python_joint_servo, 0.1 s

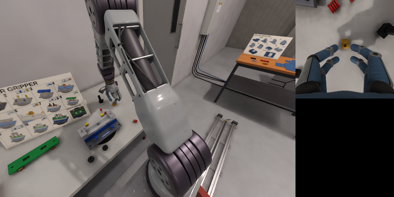R joints 12 41 100 0 40 -20, 834 -117 46, -1 0 -100, 99 15 -1, 30, tips 18 -23 146, 18 23 146, -18 23 146, -18 -23 146. Torso joints 435. Base. Camera 258 129 564, 51 -54 -66, -73 -69 0
arm.servo_j([0.205, 0.707, 1.742, -0.001, 0.699, -0.353])
arm.gripper.move(0.030)
arm.move_thumb(0.018, -0.023, 0.146)
arm.move_index(0.018, 0.023, 0.146)
arm.move_middle(-0.018, 0.023, 0.146)
arm.move_ring(-0.018, -0.023, 0.146)
torso.move(0.435)
base.move(0.000, 0.000, 0.000)

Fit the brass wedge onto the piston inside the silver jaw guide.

arm.servo_j([0.205, 0.730, 1.750, -0.010, 0.660, -0.356])
arm.gripper.move(0.031)
arm.move_thumb(0.018, -0.024, 0.146)
